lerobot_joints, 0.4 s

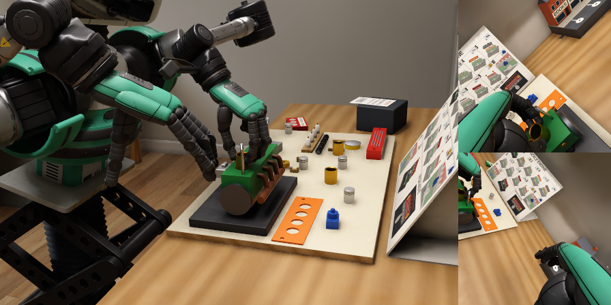R joints 122 93 -76 107 107 -83 -12, 459 -398 1028, 1 1 -100, 87 50 1, 96, tips 15 -12 123, 21 106 124, 4 106 125, -13 107 122, -28 104 102. L joints 123 16 -90 112 71 -86 88, 455 -89 939, -1 0 -100, -99 17 1, 20, tips 15 -29 124, 24 -63 125, 6 -64 125, -10 -43 56, -22 -42 51. Torso joints 143. Base. Camera 758 -907 1256, -35 87 -34, 93 36 -6
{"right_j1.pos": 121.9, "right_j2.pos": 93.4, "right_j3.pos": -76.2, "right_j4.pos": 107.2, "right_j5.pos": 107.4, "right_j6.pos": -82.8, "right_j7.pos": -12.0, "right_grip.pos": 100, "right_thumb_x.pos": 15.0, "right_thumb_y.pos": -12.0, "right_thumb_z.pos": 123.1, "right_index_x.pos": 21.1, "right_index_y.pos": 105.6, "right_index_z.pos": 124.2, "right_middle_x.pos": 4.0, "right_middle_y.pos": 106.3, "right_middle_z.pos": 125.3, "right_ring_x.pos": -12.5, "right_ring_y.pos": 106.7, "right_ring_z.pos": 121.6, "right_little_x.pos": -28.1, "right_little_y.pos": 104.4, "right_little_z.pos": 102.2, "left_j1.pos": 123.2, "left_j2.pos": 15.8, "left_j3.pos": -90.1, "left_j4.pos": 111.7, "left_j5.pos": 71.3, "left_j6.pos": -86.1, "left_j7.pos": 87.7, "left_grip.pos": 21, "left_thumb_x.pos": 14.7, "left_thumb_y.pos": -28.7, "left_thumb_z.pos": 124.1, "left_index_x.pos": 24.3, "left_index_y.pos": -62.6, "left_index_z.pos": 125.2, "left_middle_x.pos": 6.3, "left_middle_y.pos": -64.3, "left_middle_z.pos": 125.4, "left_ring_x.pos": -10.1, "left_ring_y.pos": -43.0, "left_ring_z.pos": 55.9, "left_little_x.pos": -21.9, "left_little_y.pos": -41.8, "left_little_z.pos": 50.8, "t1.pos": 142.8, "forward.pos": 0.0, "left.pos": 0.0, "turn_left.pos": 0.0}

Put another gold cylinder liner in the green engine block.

{"right_j1.pos": 122.0, "right_j2.pos": 93.4, "right_j3.pos": -76.1, "right_j4.pos": 107.2, "right_j5.pos": 107.4, "right_j6.pos": -82.9, "right_j7.pos": -12.0, "right_grip.pos": 100, "right_thumb_x.pos": 14.9, "right_thumb_y.pos": -12.0, "right_thumb_z.pos": 123.1, "right_index_x.pos": 21.1, "right_index_y.pos": 105.6, "right_index_z.pos": 124.2, "right_middle_x.pos": 3.9, "right_middle_y.pos": 106.3, "right_middle_z.pos": 125.3, "right_ring_x.pos": -12.6, "right_ring_y.pos": 106.7, "right_ring_z.pos": 121.6, "right_little_x.pos": -28.2, "right_little_y.pos": 104.3, "right_little_z.pos": 102.2, "left_j1.pos": 122.4, "left_j2.pos": 15.8, "left_j3.pos": -90.9, "left_j4.pos": 112.3, "left_j5.pos": 70.2, "left_j6.pos": -85.7, "left_j7.pos": 88.4, "left_grip.pos": 5, "left_thumb_x.pos": 15.7, "left_thumb_y.pos": -38.0, "left_thumb_z.pos": 121.9, "left_index_x.pos": 23.3, "left_index_y.pos": -58.6, "left_index_z.pos": 124.2, "left_middle_x.pos": 6.2, "left_middle_y.pos": -60.1, "left_middle_z.pos": 123.8, "left_ring_x.pos": -10.2, "left_ring_y.pos": -43.3, "left_ring_z.pos": 55.8, "left_little_x.pos": -21.2, "left_little_y.pos": -41.0, "left_little_z.pos": 51.4, "t1.pos": 142.2, "forward.pos": -0.1, "left.pos": 0.2, "turn_left.pos": 0.0}
